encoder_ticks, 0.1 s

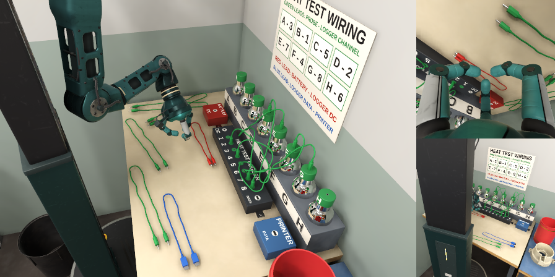R joints -24 -18 112 -42 -104 -70, 284 -5 112, 13 -5 -99, 2 100 -4, 21, tips 0 -19 136, 16 9 137, -16 9 136. Torso joints 837. Base. Camera -55 -745 797, 39 65 -65, 86 -51 1
1780,1844,3318,1565,867,1256,21,0,-19,136,16,9,137,-16,9,136,837,0,0,2048

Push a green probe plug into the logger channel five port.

1715,1846,3298,1543,887,1123,21,0,-19,137,16,9,137,-16,9,136,837,0,0,2048
